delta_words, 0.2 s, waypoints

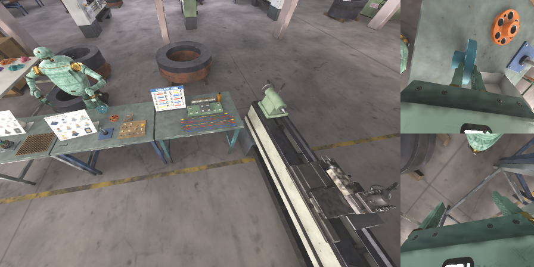R -2252 1341 1475, 0 100 0, 94 0 -35, 110. L -1372 1244 1328, 18 94 -30, 36 -34 -87, 18. Base. Camera 2230, -1 82 57, 100 2 0

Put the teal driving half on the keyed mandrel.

R left 1 away 1 tipaway 0 L left 6 up 5 near 28 tipnear 4 ccw 3 close 18
